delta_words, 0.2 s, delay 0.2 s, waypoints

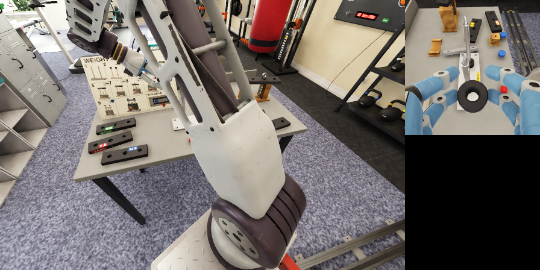R -143 274 562, 74 64 20, 26 0 -97, 32, tips 18 -24 147, 18 24 146, -18 27 147, -18 -27 147. Base. Head -41 46. Camera 1329, 0 72 69, 100 0 0

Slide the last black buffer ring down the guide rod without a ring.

R right 16 up 36 away 20 tipaway 0 open 1t500500500i500500500m500488497r500513497 B500500500
